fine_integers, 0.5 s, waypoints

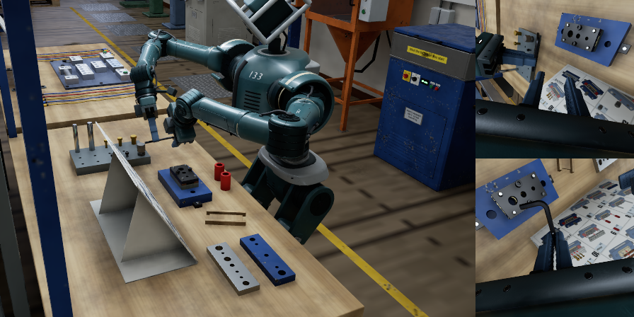R 388 -87 184, 0 57 -82, 26 79 55, 6. L 371 39 234, -1 -69 -73, -1 73 -69, 32. Base. Camera 800 1300 809, -41 -80 -43, -90 44 4
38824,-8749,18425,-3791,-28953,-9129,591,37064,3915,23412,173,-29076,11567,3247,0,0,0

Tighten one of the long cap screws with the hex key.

42670,-834,22025,26,-29109,-11833,35,37254,2933,23412,110,-29018,12041,3247,-7,35,0
